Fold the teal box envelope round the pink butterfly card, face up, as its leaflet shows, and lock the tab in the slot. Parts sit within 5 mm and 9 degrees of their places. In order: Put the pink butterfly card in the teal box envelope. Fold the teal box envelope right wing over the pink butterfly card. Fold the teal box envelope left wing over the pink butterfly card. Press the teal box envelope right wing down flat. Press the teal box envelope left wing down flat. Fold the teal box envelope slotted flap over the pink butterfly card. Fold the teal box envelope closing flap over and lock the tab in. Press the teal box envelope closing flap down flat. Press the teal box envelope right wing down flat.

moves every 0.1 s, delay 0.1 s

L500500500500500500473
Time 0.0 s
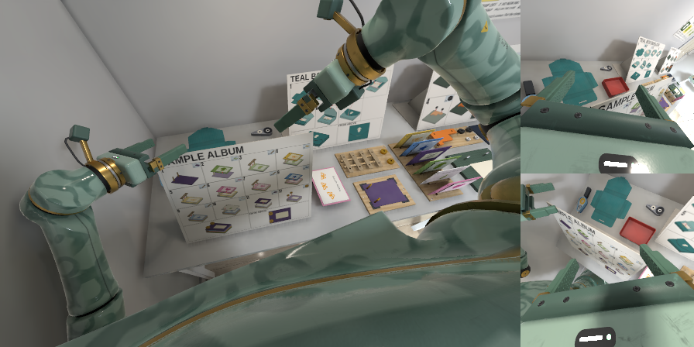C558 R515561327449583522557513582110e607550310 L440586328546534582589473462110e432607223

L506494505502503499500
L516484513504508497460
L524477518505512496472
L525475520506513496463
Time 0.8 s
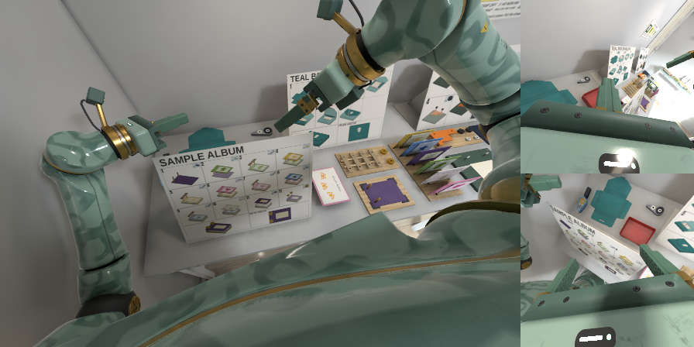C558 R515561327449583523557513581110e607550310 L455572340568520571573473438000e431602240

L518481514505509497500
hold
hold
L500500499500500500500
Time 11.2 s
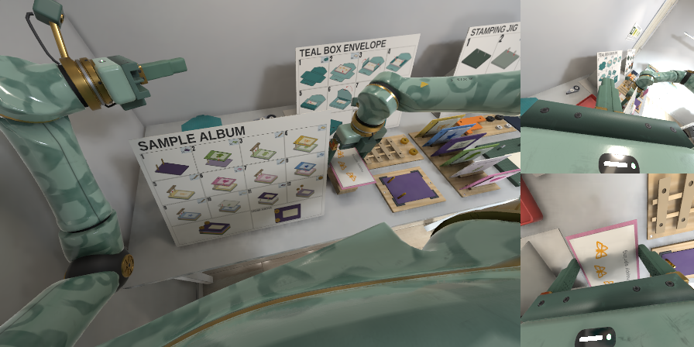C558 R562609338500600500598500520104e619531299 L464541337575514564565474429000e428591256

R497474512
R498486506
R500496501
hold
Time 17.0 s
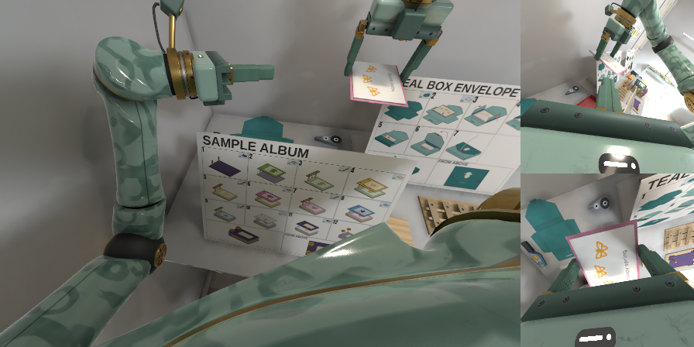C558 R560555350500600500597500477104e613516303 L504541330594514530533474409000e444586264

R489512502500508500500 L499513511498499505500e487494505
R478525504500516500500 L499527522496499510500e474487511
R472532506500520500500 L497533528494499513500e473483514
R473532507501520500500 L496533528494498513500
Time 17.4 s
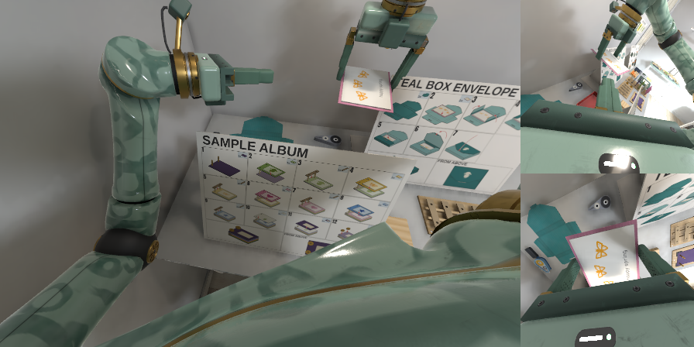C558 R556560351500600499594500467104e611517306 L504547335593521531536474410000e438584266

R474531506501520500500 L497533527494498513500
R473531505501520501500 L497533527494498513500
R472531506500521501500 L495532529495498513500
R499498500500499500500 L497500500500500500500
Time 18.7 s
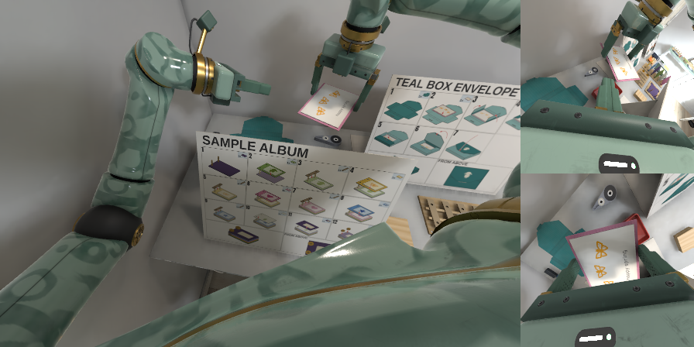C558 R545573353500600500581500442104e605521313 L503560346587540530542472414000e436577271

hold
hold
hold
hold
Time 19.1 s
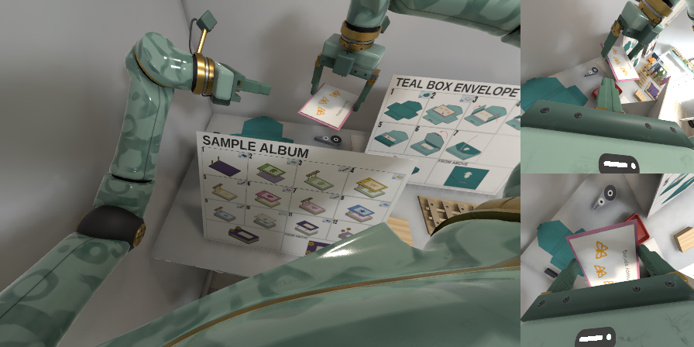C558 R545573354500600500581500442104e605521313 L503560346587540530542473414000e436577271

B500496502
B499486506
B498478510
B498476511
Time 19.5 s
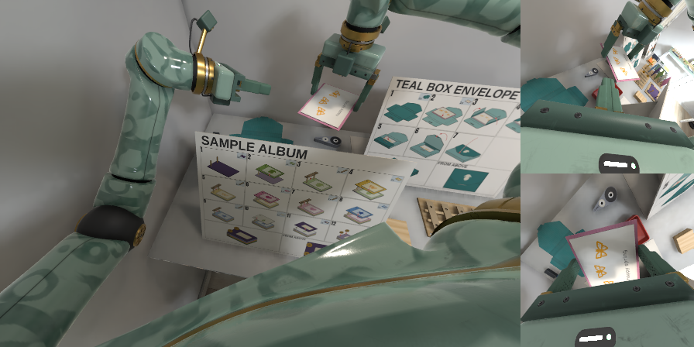C558 R545572354500600500581500442104e605520313 L503560346587540530542473413000e436577271

B499483507
hold
R497499499500500499500
hold
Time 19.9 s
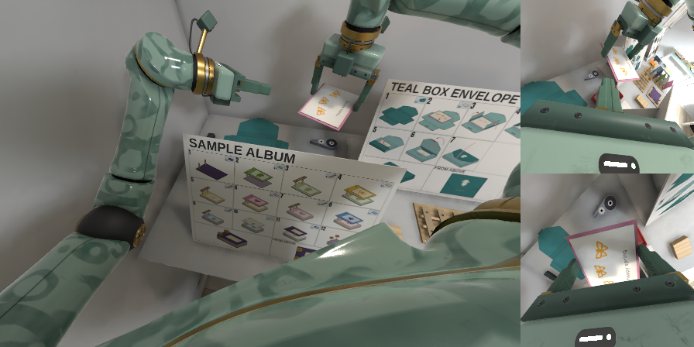C558 R545573354500600500581500442104e605521313 L503560346587540530542473414000e436577271

hold
hold
R500499499
hold
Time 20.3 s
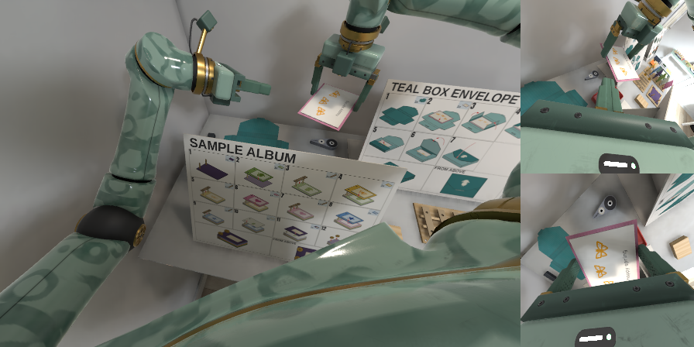C558 R545573354500600500581499442104e605520313 L503560346587540530542473414000e436577271

hold
hold
R489512501500508500500 L495515501501499500500
R476524502500516500500 L489531503501497499500
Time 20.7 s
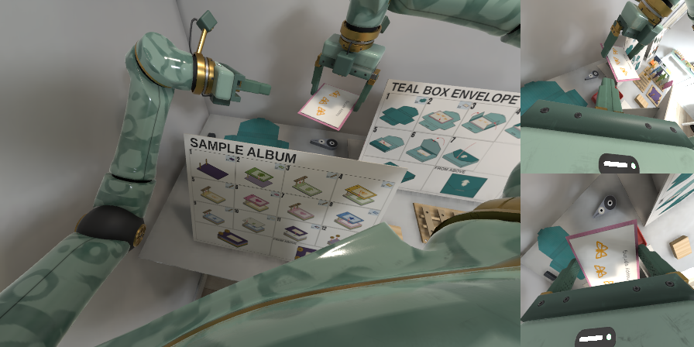C558 R544574354500600500579500438104e603521314 L502562346587540530542473413000e435578270

R470530503500519500500 L485540505501496499500
R470529504501519500500 L485539505501497499500
R472529503501520500500 L487538504502497500500e501517484
R473527503501519501500 L487536503502497500500
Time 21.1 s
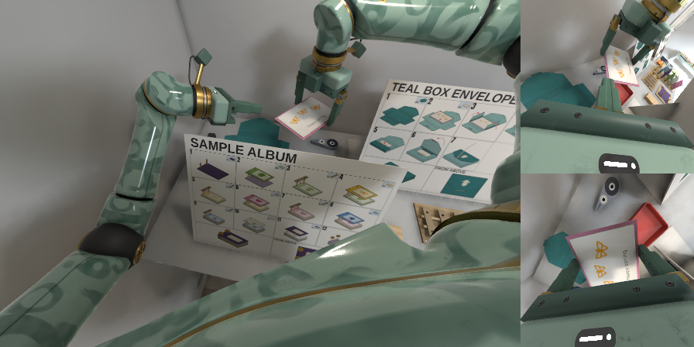C558 R533585355501600499561499421104e597525319 L497576348586538534545474415000e434584265

R483517502501512501500 L491523502501498500500
R493506500
hold
hold
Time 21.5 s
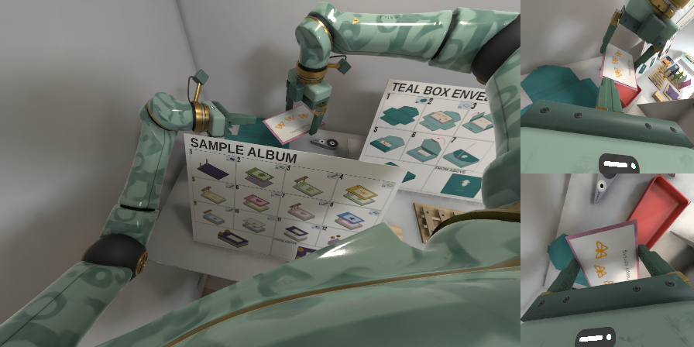C558 R527591356500600500550500413104e591529322 L494584349585538537548475416000e435588261

hold
hold
R489511502500507500500 L496510500502498502500
R478522503500515500500 L492520500504497505500
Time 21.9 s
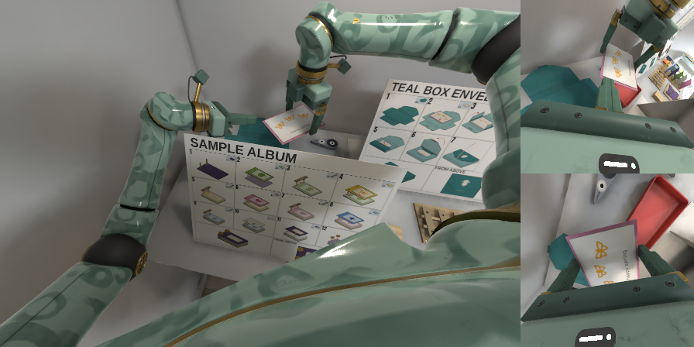C558 R527591356500600500549500413104e591529322 L494584349585538537548475416000e434588261

R472528503500518499500 L489526500504497506500
R473527503501518500500 L489526500504497506500
R473528503501519500500 L490526500504497507500
R473527503501519501500 L490525500504497507500e500508489
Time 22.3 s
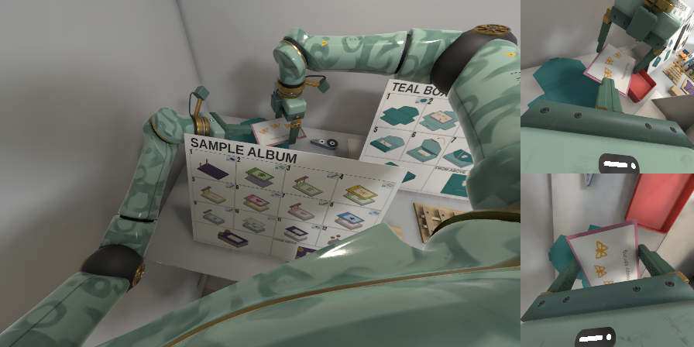C558 R516603358501600500525499403104e581536326 L490595349580542543553484417000e433591257

R473528503500518500500 L489525500504497506500
R473528503500518500500 L490525500505497506500
R473527504501518500500 L490525500505497507500
R475525503501517501500 L491523500504497506500
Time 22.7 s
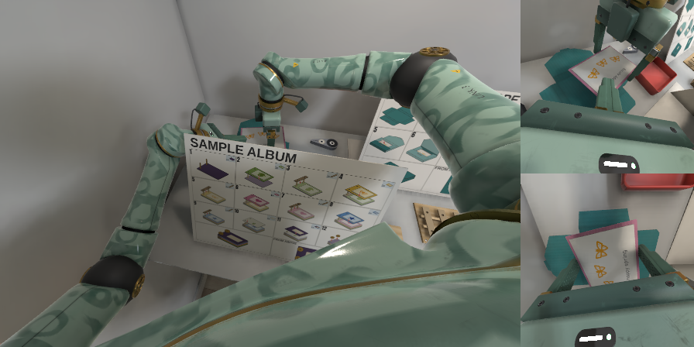C558 R503616359501600499495499400104e566546329 L485607350573547550558496419000e433595251

R484516502501511501500 L494514500502498504500
L498506500
hold
hold
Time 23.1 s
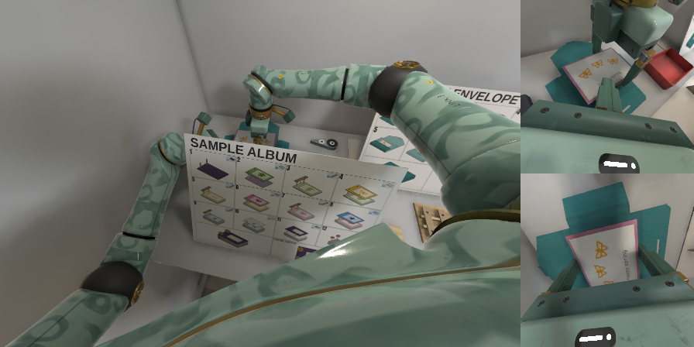C558 R499620360500600500485500401104e562549328 L483611350570549552560500420000e432596250

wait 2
L500499499
R500499499
hold
R500499499
hold
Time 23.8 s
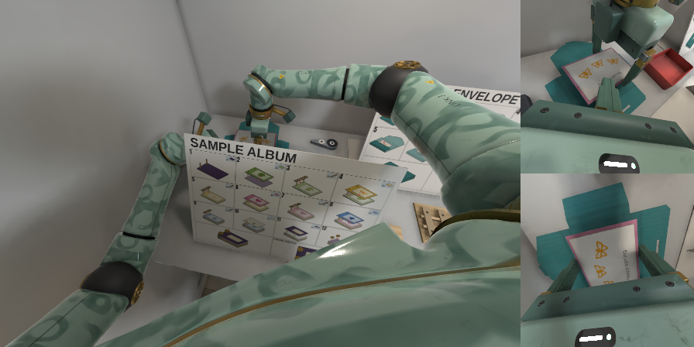C558 R499620360500600500485500401104e562549328 L483611350570549552560500420000e432596250

hold
R500506500500501500500
R500512500
R500516500
R500515501
R500512500
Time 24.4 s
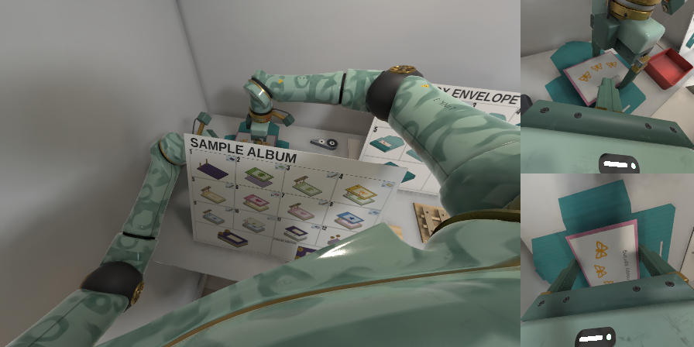C558 R499624360500600500484500401104e561552328 L483611350570549552560500420000e432596250

R500507500
R500504499
R500504499500500500510
hold
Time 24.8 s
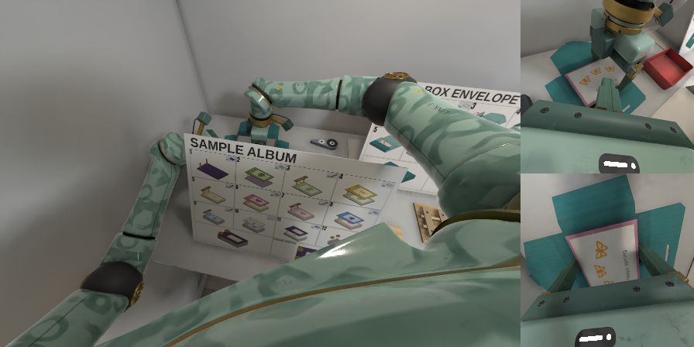C558 R499628360500600500485500401104e560554327 L483611350570549552560500420000e432596250

hold
hold
hold
hold
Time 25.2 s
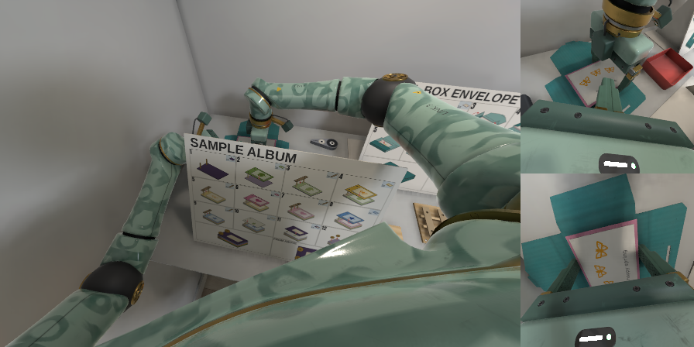C558 R499629360500600500484500401110e560554327 L483611350570549552560500420000e432596250

hold
hold
R500492500
R501485500500499499492
R505487500501493498500
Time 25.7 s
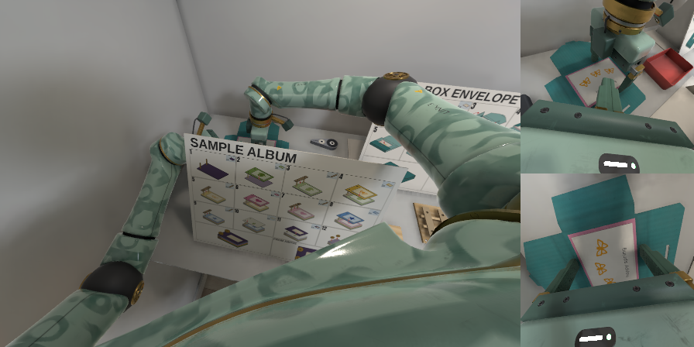C558 R499627360500600500485500401106e560554327 L483611350570549552560500420000e432596250

R509495500502486497491
R511498501503482496500
R511499501503481496492
R511498501503481496500
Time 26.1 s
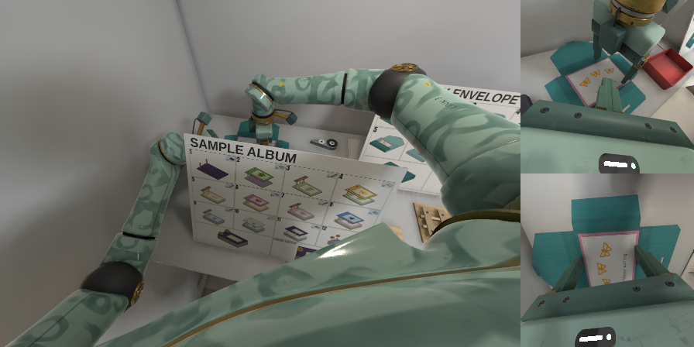C558 R503625361504600504505504400085e562550328 L483611350570549552560500420000e432596250

R512498501503481495491
R512498501503481495500
R511498502503481496492e504490502
R511499501503481496500
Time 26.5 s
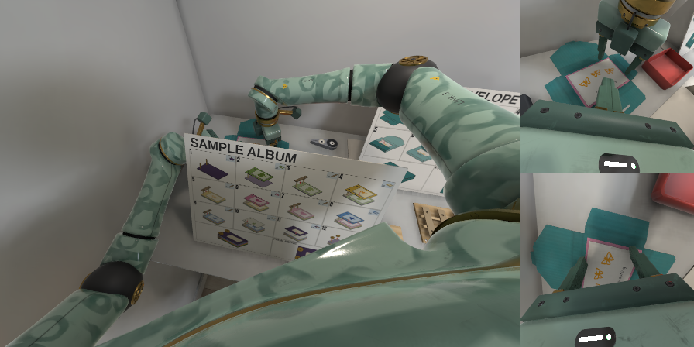C558 R508624362509599511535507407068e565546329 L483611350570549552560500420000e432596250

R511498501503482495491
R511498501503482495500
R510498502503481496492
R511498501503481496500
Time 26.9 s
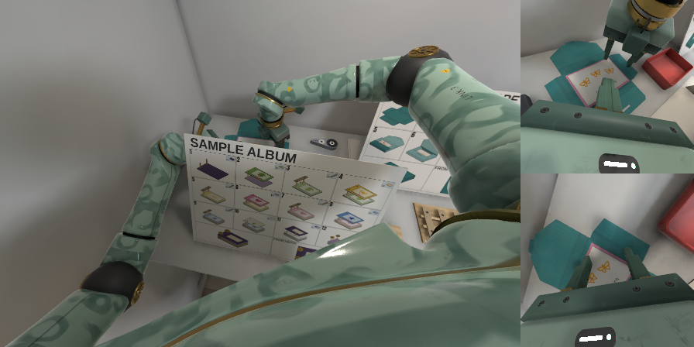C558 R512624362512598518557508418051e567544329 L483611350570549552560500420000e432596250

R511498501503482496492
R510498501503482496500
R510499502503481495491
R511498501503481495500
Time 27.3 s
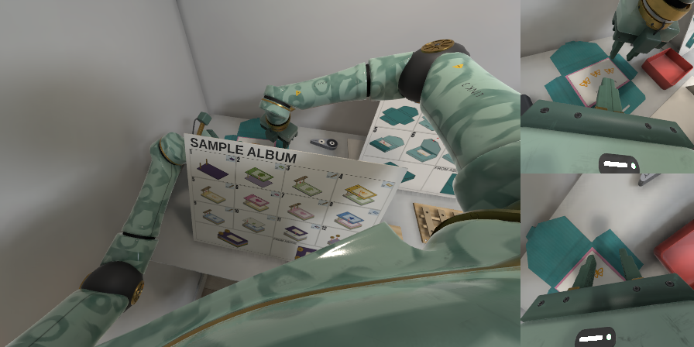C558 R517623363512596526579506440034e572541328 L483611350570549552560500420000e432596250

R510498501503481496492
R510498501502482496500
R510498501502482495491
R510498502503481495500
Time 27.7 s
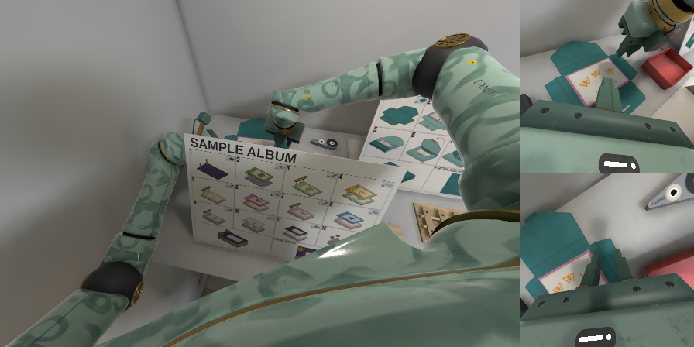C558 R520623364511594532592503460017e576539328 L483611350570549552560500420000e432596250

R510498501503481496492
R510498501503481496500
R509498501503481496492 L501503500
R509498501503482496500e510492497 L506519504499504503500
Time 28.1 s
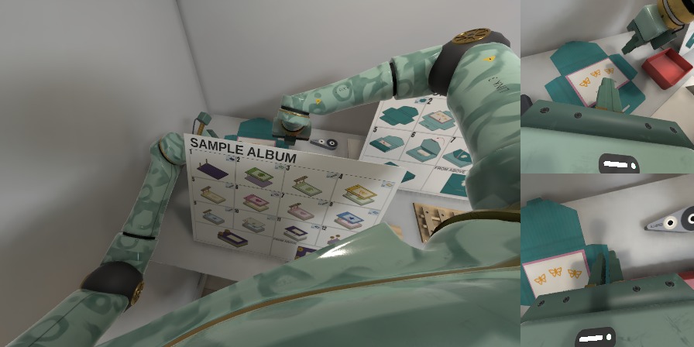C558 R525622365507592539599497490000e582537326 L483612350570549552560500420000e432596250

R509500501503483496500 L512535507497508505500
R508508501502488497500 L511536506497507505500
R506517499 L506527502
R503516499 L501518500499501501500
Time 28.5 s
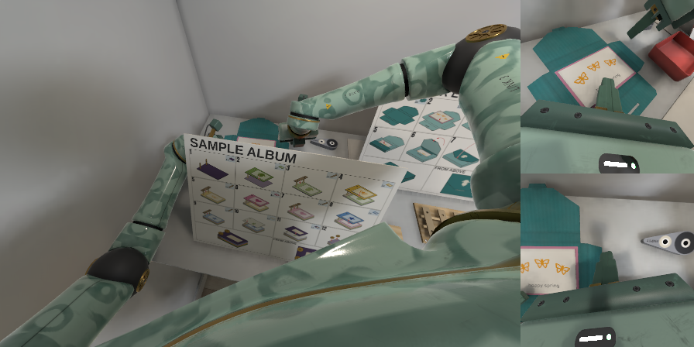C558 R528624365504590543599493507000e584535325 L487624352571554545553500415000e435593255

R500509499 L500513500
R499505499 L499510500e506500500
R500505500 L499513499
L500514498
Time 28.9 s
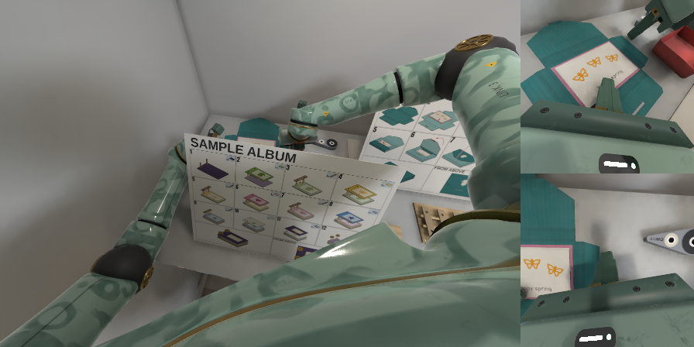C558 R528629365504590543600493507000e584538326 L487627353572553545553500415000e437593257

hold
hold
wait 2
R500499500
R500497500
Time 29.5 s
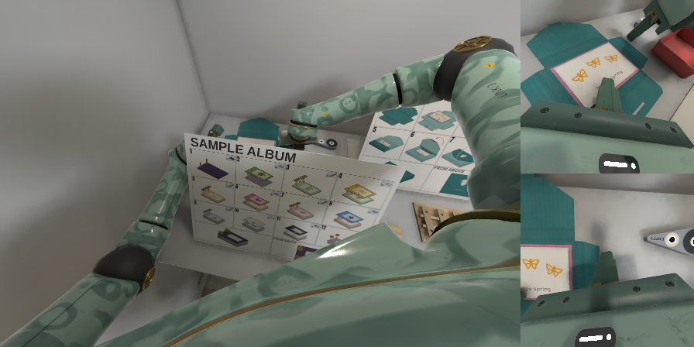C558 R528629365503590543600493507000e583539326 L488627353573552545553501415000e438593257

R498498503500499500500
R495501506500498500500 L498514498
R495502505500498500500
R496502503
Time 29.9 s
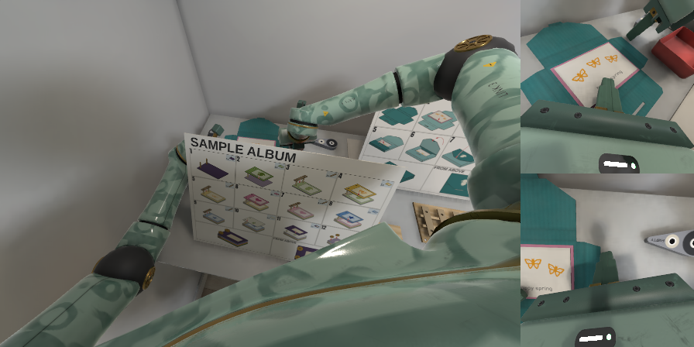C558 R527628366503590543599493508000e583539326 L487627353573552545553501415000e437593257

hold
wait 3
R499501502
R499502503
hold
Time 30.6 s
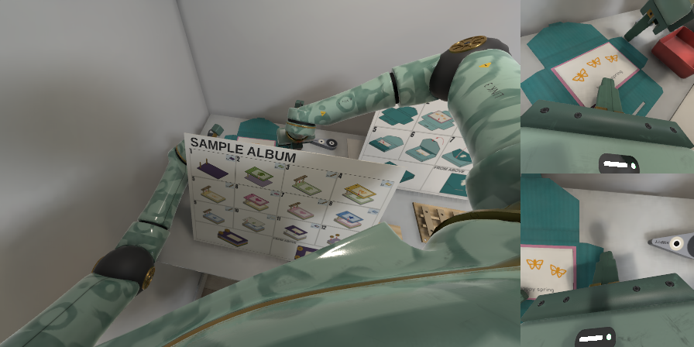C558 R526629366503590543599493509000e582539327 L487627353573552545553501415000e437593257

hold
R498501503
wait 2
R497499503
R497497503
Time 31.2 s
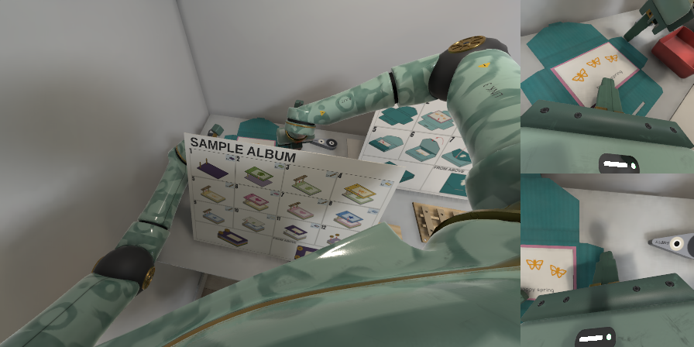C558 R526629366503590543599492509000e582539327 L487627353573552545553501415000e437593257

R496494503
R496491502
R493490503
R490490503
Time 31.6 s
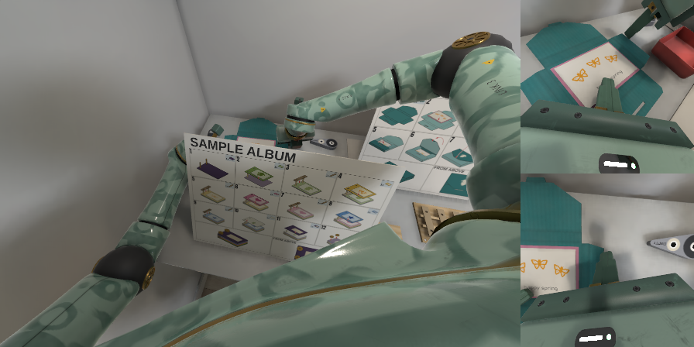C558 R526626367503590543599492509000e582538327 L487627353573552545553501415000e437593257

R486491504
R484494504
R483500504
R485507504
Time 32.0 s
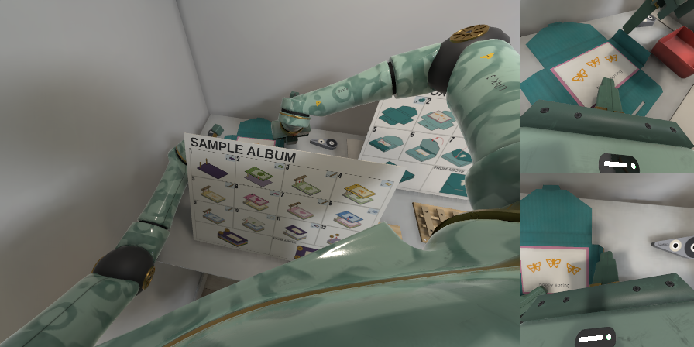C558 R520622368503590543599493509000e578536328 L487627353572552545553501415000e437593257

R492513502
R500514502
R503512500
R504511500
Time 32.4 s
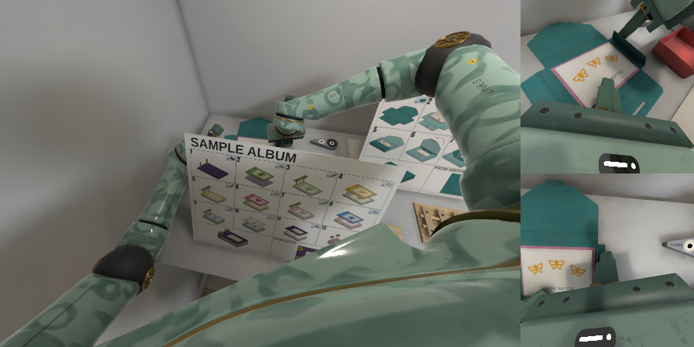C558 R519626368503590543599493509000e576538328 L487627353573552545553501415000e437593257

R502508500
Re500499500
hold
hold
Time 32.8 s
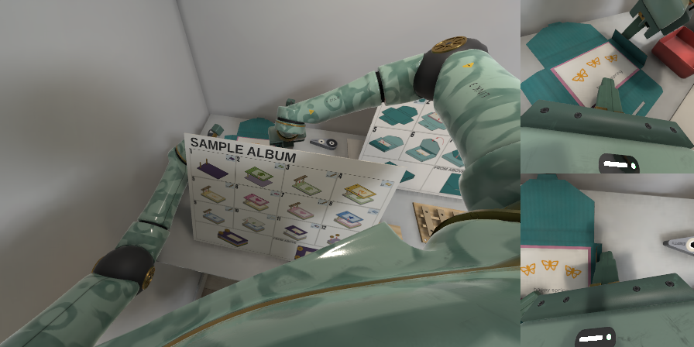C558 R520628367503590543599493509000e576540328 L487627353573552545553501415000e437593257

hold
R498502502
R496502502
R495499503
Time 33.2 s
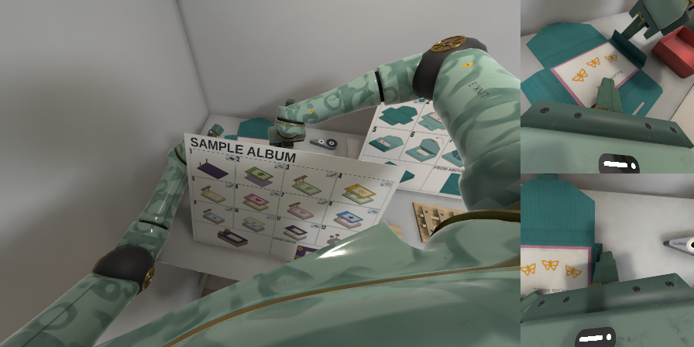C558 R519629368503590543599493509000e576540329 L487627353572552545553501415000e437593257

R495497503
R494495503
R492495503
R490497503
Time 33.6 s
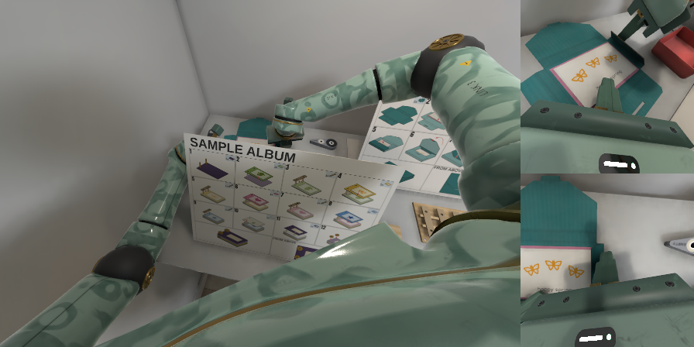C558 R518627368503590543599492509000e574539329 L487627353572552545553501415000e437593257

R489499502
R489502502
R490505502
R494506502
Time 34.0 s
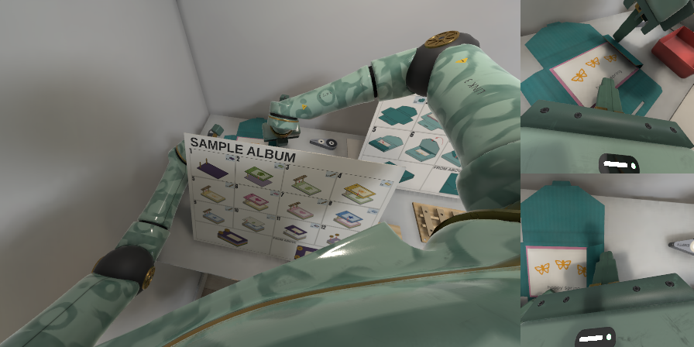C558 R515625369503590544599493509000e573539329 L487627353572552545553501415000e437593257

hold
R501504501
hold
hold
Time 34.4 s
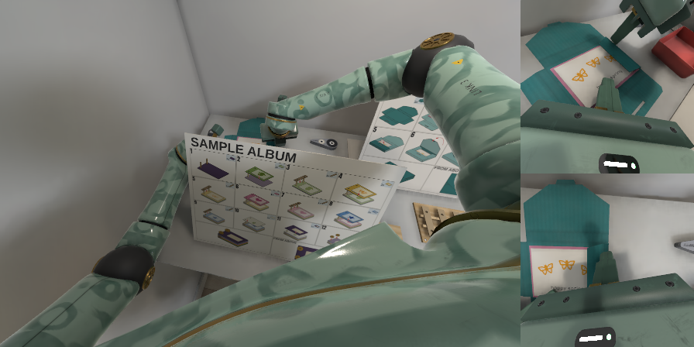C558 R514626369502590543599493509000e571539330 L487627353573552545553501415000e437593257

hold
R501505501
R500505501
hold
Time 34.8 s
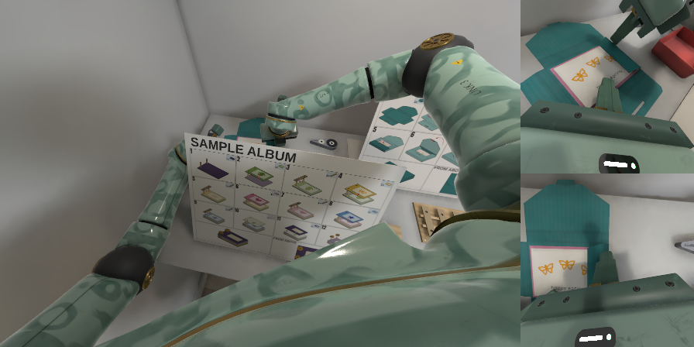C558 R513626369502590544599493509000e572539330 L487627353573552545553501415000e437593257

R501503501
R502493502499499500500
R501482504
R492477506499497501500
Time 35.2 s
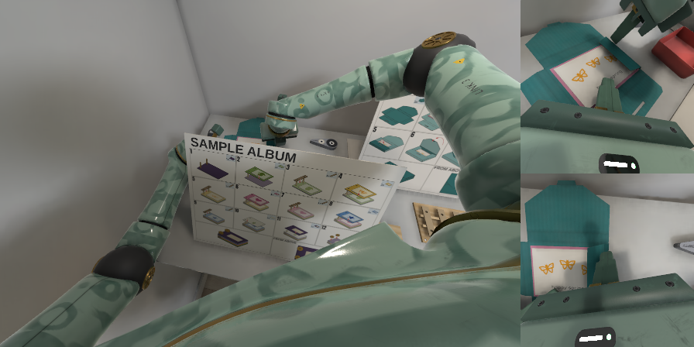C558 R513623369501590543599494510000e572537329 L487627353573552545553501415000e437593257

R481480507498495503500 L499514498
R466489507495491507500e488496503
R454496508493488511500
R445502507493486512500
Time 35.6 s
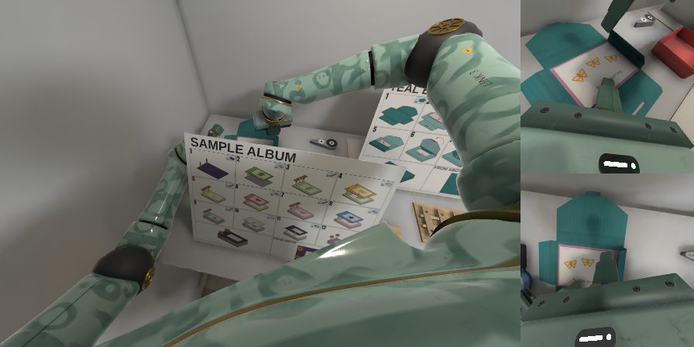C558 R503617371491592538598501520000e570535330 L487627353573552545553501415000e437593257

R440506507493485513500
R439508506493485513500
R441508506493485513500
R446510505493486512500
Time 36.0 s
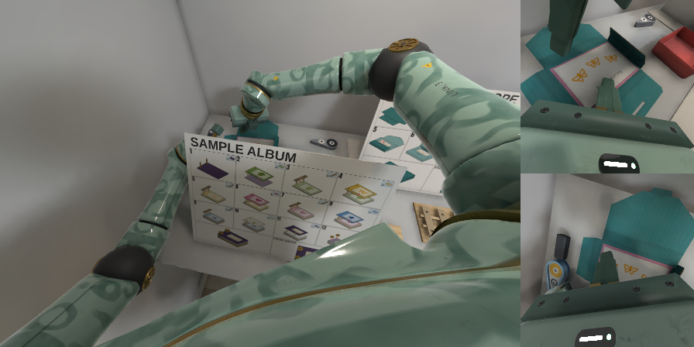C558 R479619373469592525590520539000e558542331 L487627353572552545553501415000e437593257

R453513505494488511500
R463519504496492508500
R475523503
R487519502
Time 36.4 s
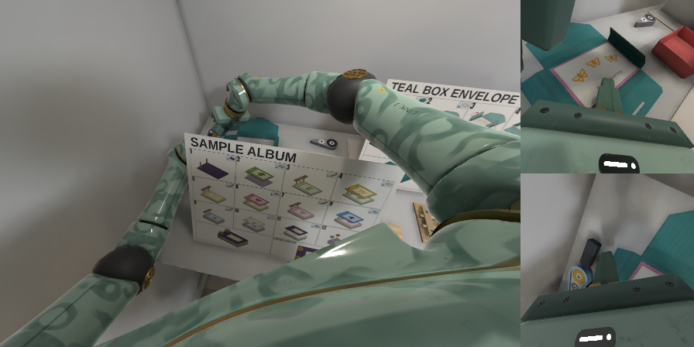C558 R460625375455588512580534549000e538554326 L487627353573552545553500415000e437593257

R496511502
R500507502
R500506501
R500507501
